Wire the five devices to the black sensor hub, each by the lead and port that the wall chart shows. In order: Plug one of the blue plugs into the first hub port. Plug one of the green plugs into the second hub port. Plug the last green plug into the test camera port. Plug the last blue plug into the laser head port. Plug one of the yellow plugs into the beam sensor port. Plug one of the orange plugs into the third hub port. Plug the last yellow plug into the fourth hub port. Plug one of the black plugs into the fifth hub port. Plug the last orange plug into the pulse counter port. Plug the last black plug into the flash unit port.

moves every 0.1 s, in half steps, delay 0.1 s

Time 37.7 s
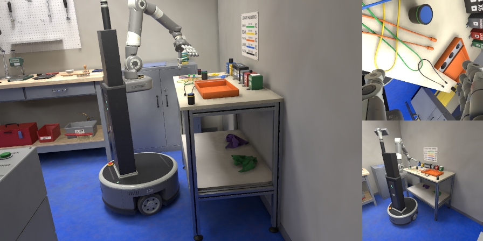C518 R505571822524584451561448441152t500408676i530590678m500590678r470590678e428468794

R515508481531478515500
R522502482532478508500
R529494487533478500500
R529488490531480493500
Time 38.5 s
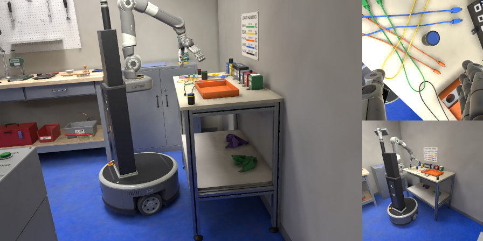C518 R513572821527596500580477444152t500408676i530590678m500590678r470590678e410466787

R496498531530504494500
R499494525529506493500
R503492521526508493500
R506490519524508491500
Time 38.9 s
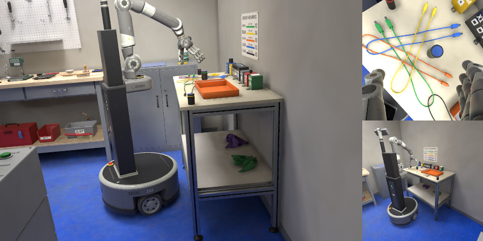C518 R513571827533593519576486437152t500408676i530590678m500590678r470590678e405466785

R509488516523508490500
R509488510522510491500
R510486505519512491500
R510486502519510491500
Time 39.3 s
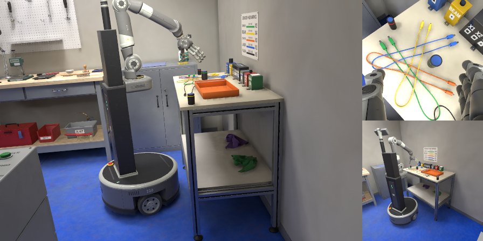C518 R515568831541586531570492429152t500408676i530590678m500590678r470590678e402467784

R513484499516510491500
R513486496513512491500
R512488495512510492500
R509488492512510492500
